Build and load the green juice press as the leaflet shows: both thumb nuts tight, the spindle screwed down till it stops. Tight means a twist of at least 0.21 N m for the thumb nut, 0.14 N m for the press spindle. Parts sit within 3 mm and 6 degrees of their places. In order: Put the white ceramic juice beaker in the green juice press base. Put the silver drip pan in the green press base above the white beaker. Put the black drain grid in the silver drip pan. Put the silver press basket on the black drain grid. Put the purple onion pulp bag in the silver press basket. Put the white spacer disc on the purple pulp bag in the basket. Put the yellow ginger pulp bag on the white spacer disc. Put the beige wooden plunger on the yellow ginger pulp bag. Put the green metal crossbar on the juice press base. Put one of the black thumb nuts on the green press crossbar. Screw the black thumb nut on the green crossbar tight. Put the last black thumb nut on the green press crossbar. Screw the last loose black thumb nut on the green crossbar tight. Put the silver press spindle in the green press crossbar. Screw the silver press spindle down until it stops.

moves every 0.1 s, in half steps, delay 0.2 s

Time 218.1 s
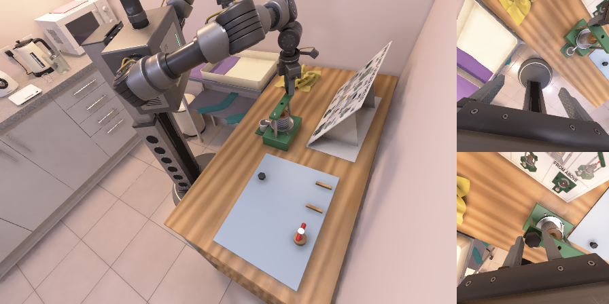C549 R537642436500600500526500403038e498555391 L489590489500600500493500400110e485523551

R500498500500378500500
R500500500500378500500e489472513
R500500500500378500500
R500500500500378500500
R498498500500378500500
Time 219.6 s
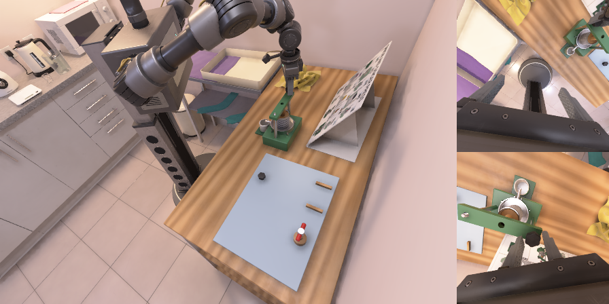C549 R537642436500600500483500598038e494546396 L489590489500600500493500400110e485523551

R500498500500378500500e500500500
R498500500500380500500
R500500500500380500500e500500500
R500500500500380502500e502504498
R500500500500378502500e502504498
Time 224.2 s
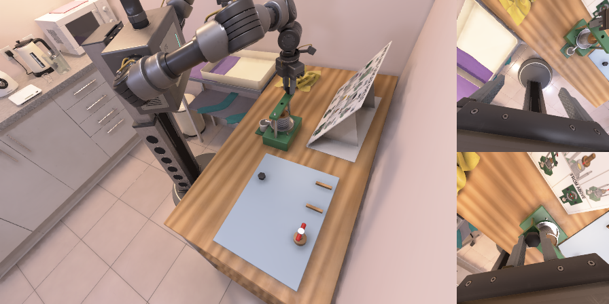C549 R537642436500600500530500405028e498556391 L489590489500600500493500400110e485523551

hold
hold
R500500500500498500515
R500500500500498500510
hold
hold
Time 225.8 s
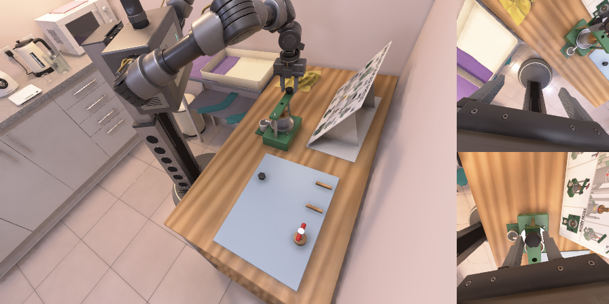C549 R537642436500600500598500480038e495548395 L489590489500600500493500400110e485523551

R500500500500378500500e500500500
R500500498500380500500
R500500498500380500500e500502498
R500500500500380500500e500502498
R500500502500378500500e502504496
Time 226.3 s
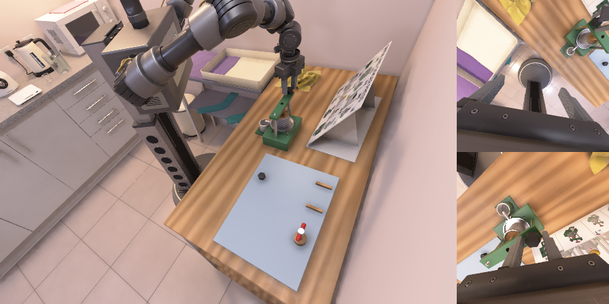C549 R537642436500600500568500573038e494546397 L489590489500600500493500400110e485523551

R500500500500378500500e500500500
R500500500500380500500e500500500
R500500500500380500500e500500500
R500498500500380500500e500500498
R500500500500378500500e500500498
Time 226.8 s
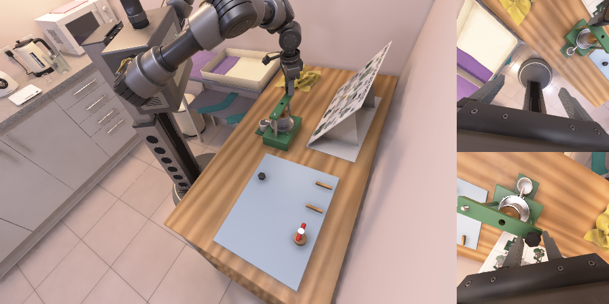C549 R537642436500600500472500596038e494546396 L489590489500600500493500400110e485523551

R500500500500378502500
R500500500500378502500e498498500
R500500500500378500500e500504496
R500500500502380500500
R500500498500378500500e500500498
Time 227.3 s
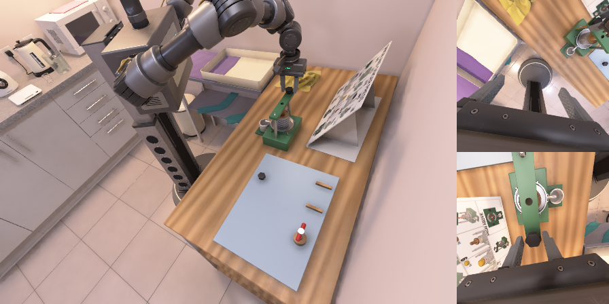C549 R537642436500600500403500526038e494546397 L489590489500600500493500400110e485523551

R498498500500378500500
R498498502500386500500
R500500500500424500500
R500500500
hold
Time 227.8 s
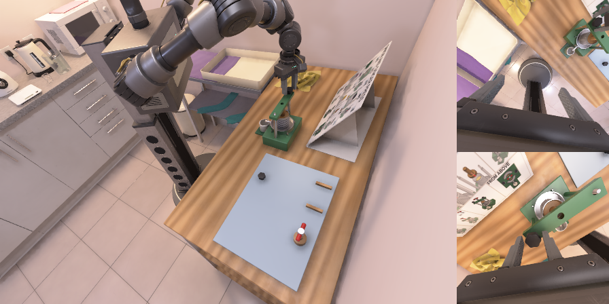C549 R537642436500600500426500433038e493544398 L489590489500600500493500400110e485523551

R500500500500500500482
hold
hold
hold
hold
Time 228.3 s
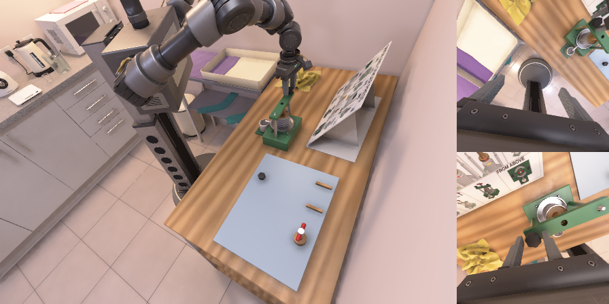C549 R537642436500600500430500428031e493544398 L489590489500600500493500400110e485523551

hold
R500498500500508500500
R500498500500546500490
R500498500500588500500
R500500500500616500500
R500500500500622500500
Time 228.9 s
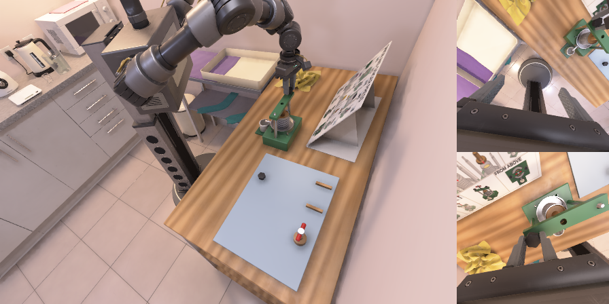C549 R537642436500600500418500442028e494545397 L489590489500600500493500400110e485523551

R500498502500622500500
R500498502500622500500
R500498502500620500500
R502498502500622500500
R502498500500622498500e507520491
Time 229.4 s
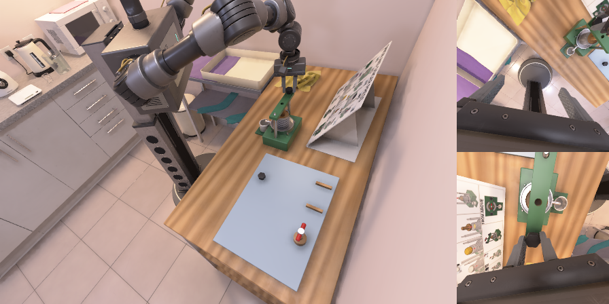C549 R536642436500600500408500540028e497552393 L489590489500600500493500400110e485523551

R502498500500622498500e502508496
R502498500500620498500e500498500
R502498500500622498500e500498500
R502498500500622498500e500496502
R502498500498620498500
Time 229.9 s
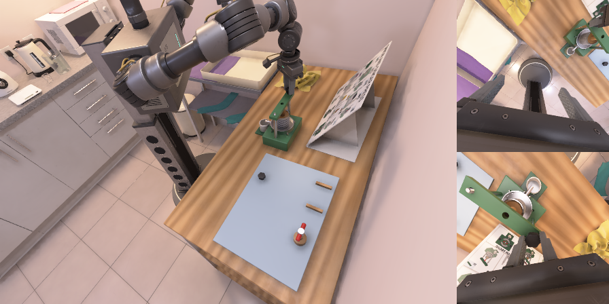C549 R536642436499600500487500599028e498555392 L489590489500600500493500400110e485523551

R502500500498620500500e498498500
R502498500498622500500e500498504
R502498500498622500500e497492506
R502498500498622500500e500500502
R502498500498622500500e500498504
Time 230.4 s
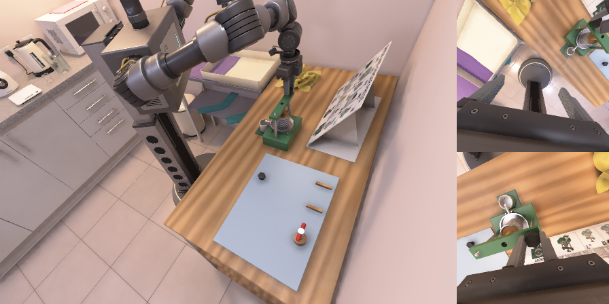C549 R536642436500600500578500563028e498555391 L489590489500600500493500400110e485523551

R502498500498622500500e499498506
R500498500498622500500e500498504
R500498500500622500500e498494504
R500498500500622500500
R500498500500620500500e500498504
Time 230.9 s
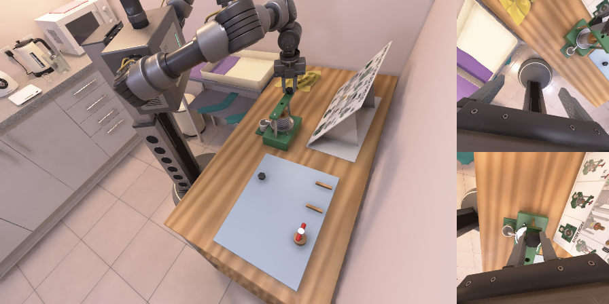C549 R537642436500600500594500465028e498555391 L489590489500600500493500400110e485523551

R500498500500620500500
R500500500500612500500e502506498
R500498500500576500500
hold
R500498500500506500500
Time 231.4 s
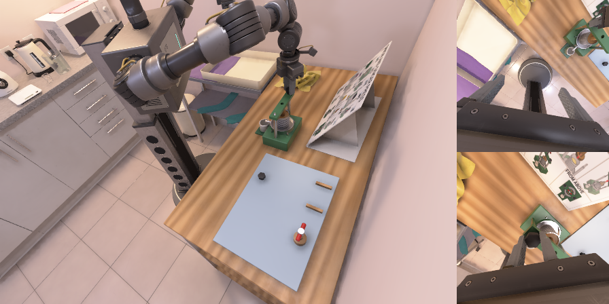C549 R537643436500600500522500403028e498556391 L489590489500600500493500400110e485523551

hold
hold
R500498500500500500515
R500498500500500500510
hold
hold
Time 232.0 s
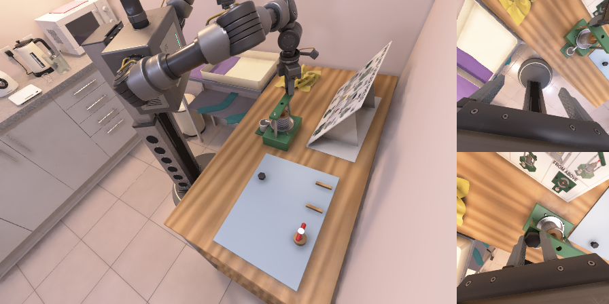C549 R537643436500600500516500401029e498557391 L489590489500600500493500400110e485523551

R498500500500476500500
R500502500500434500500
R500500500500398500500
R500500500500384500500
R498498500500382500500e491472513
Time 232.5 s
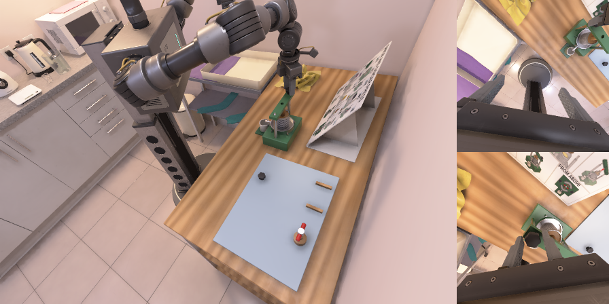C549 R537642436500600500542500409038e498555392 L489590489500600500493500400110e485523551

R498500500500382500500
R500500500500382500500
R500500500500382500500e490472517
R500500500500380500500
R498498500500382500500e493482511
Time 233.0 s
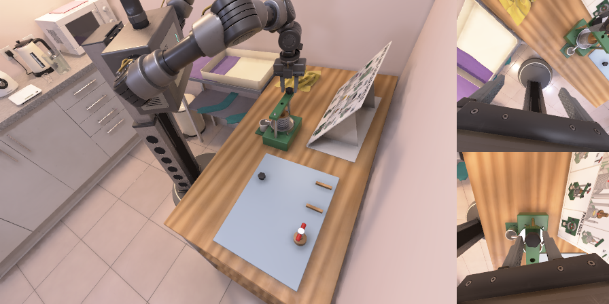C549 R537643436500600500599500486038e495549395 L489590489500600500493500400110e485523551

R500498500500382500500e498496504
R500500500500382500500e500500502
R500500500500382500500e502502500
R500500500500382500500
R500500500500384500500e500500500
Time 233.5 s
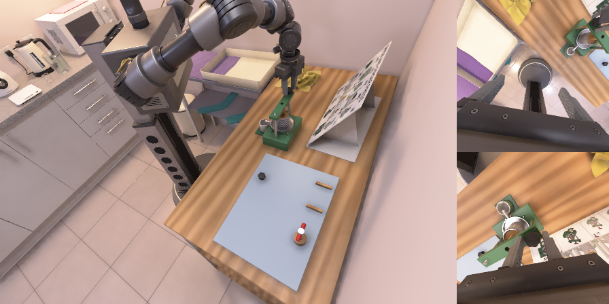C549 R537642436500600500565500576038e495546396 L489590489500600500493500400110e485523551

R500500500500382500500e500500500
R500500500500382500500e500500498
R500500498500382500500e500500500
R500500500500382500500e500502498
R500498500500382500500e500502498
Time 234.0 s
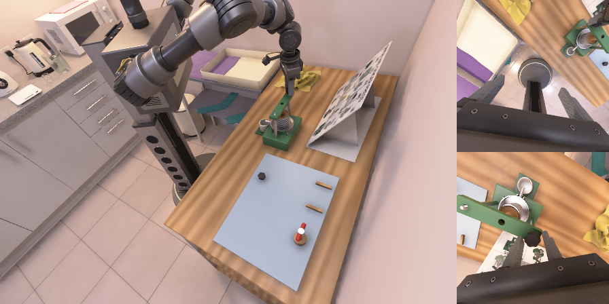C549 R537642436500600500471500596038e494546397 L489590489500600500493500400110e485523551

R500498500500382500500e500500498
R498500500500382500500
R498500500500382502500e500500500
R500500500500382502500e500502500
R500500500500384500500e502504498
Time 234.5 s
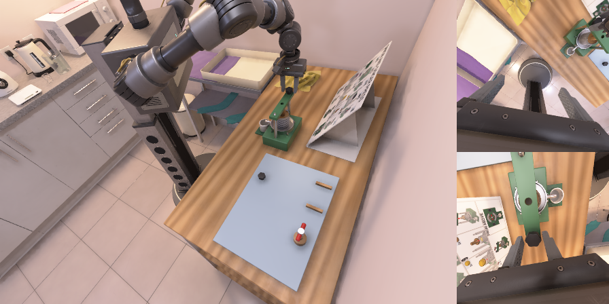C549 R537643436500600500404500527038e494546397 L489590489500600500493500400110e485523551

R500500500500382500500e500502498
R500500500500406500500
R500500500500448500500
R500500500500484500500
hold
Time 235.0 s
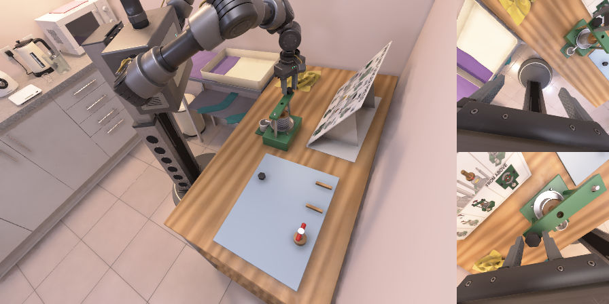C549 R537643436500600500419500441038e494546397 L489590489500600500493500400110e485523551

R500500500500500500482
hold
hold
hold
hold
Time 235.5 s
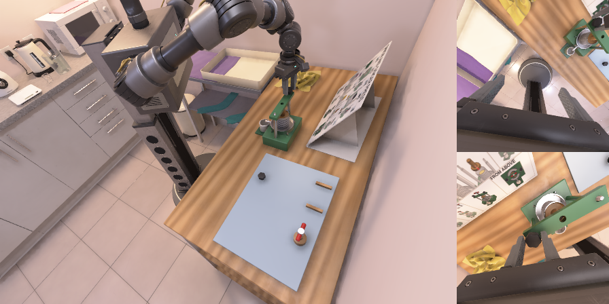C549 R537643436500600500421500439028e494546397 L489590489500600500493500400110e485523551

hold
R500498500500524500500
R500498500500568500500
R500498500500602500500
R500498502500616500500
R500498502500618500500
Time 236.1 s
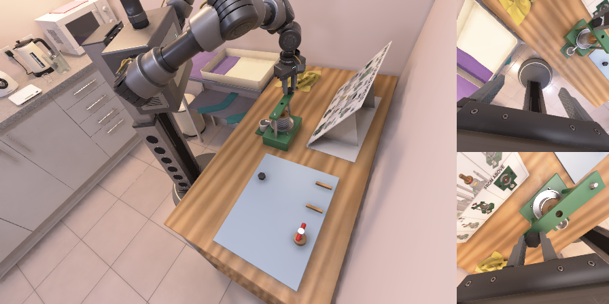C549 R537643436500600500404500472028e495548395 L489590489500600500493500400110e485523551

R500498502500618498500
R502498502500618498500
R502498502500618498500
R502498500500620498500e503508494
R502498500500618498500e500498498
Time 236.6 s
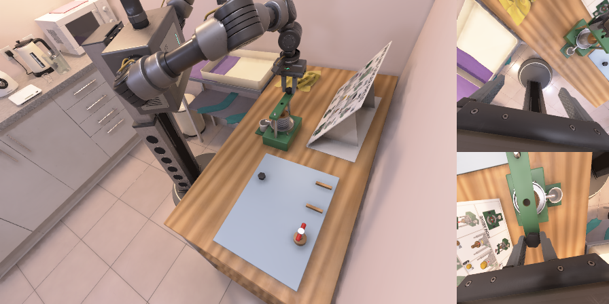C549 R536643436500600500425500566028e498555392 L489590489500600500493500400110e485523551

R502498500500618498500e498494500
R502498500500618498500e500500500
R502498500498618498500e500500502
R502498500498618498500e500498502
R502498500498620500500e500498502
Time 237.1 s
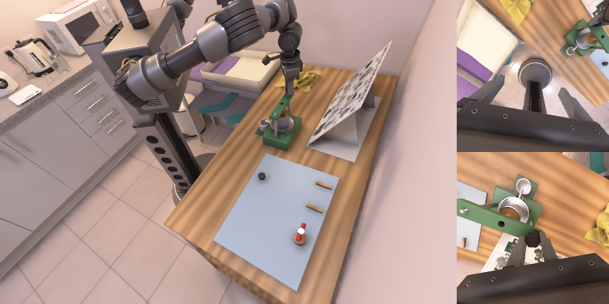C549 R536643436499600500515500599028e498555392 L489590489500600500493500400110e485523551

R502498500498620500500e498494504
R502498500498618500500e498496502
R502498500498616500500e498496504
R502498500498594500500
R502498500498552500500
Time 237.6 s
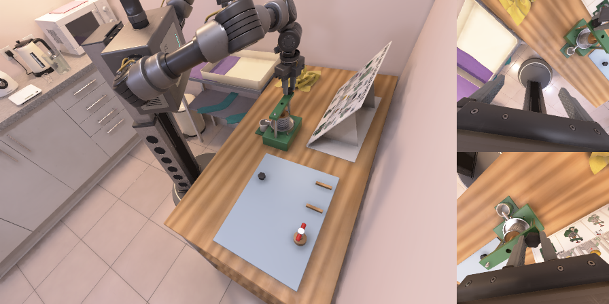C549 R536643436500600501592500540028e498555391 L489590489500600500493500400110e485523551

hold
hold
hold
R500498500500510500500
R500498498500522500500e500496502
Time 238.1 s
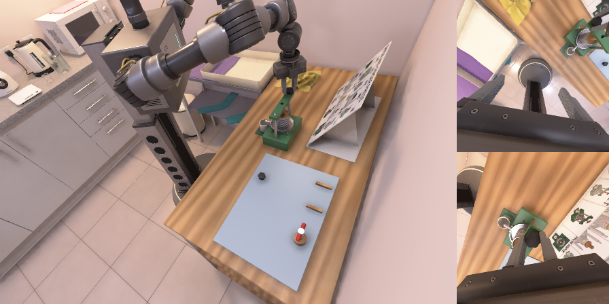C549 R537643436500600500598500518028e498556391 L489590489500600500493500400110e485523551

R500498500500530500500e497490506
R500498500500530500500
R500498500500530500500e497490506
R500498500500530500500
R500498500500532500500
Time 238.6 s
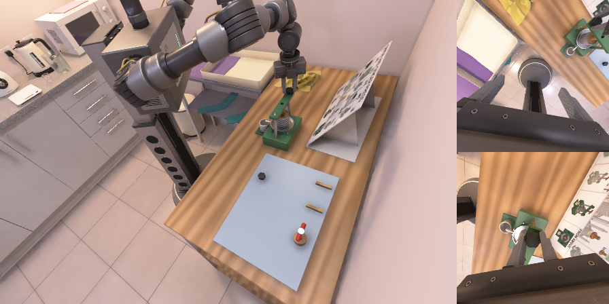C549 R537643436500600500600500495028e498555392 L489590489500600500493500400110e485523551

R500498500500532500500
R500498500500532500500
R500498500500532500500e500498504
R500498500500530500500
R500498500500530500500e498492504
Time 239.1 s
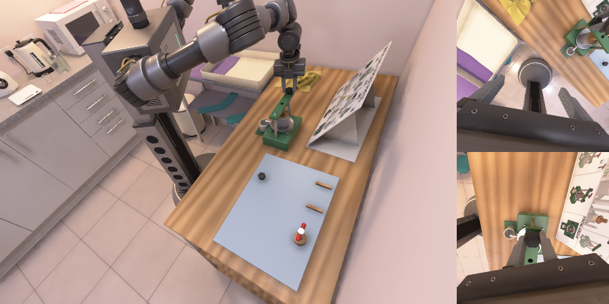C549 R537643436500600500595500469028e498555391 L489590489500600500493500400110e485523551

R500498500500532500500
R500498500500532500500
R500498500500532500500
R500498500500530500500
R500498500500524500500
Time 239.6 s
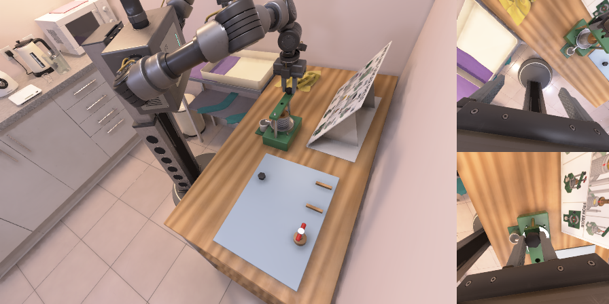C549 R537643436500600500584500446028e498555391 L489590489500600500493500400110e485523551

R500498500500518500500e500496502
R500498500500514500500
R500500500500496500500
hold
hold
